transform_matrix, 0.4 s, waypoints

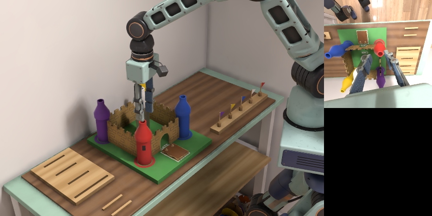R 519 94 226, 1 0 -100, 20 98 0, 44. Base. Camera 96 1203 986, 26 -80 -54, -95 -30 -2
matrix: -0.981 0.195 0.006 0.519 0.195 0.981 0.001 0.094 -0.006 0.002 -1.000 0.226; gripper: 0.044
base: 0.000 0.000 0.000

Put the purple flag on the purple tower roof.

matrix: -0.958 -0.288 0.010 0.449 -0.288 0.958 0.000 -0.004 -0.010 -0.003 -1.000 0.246; gripper: 0.032
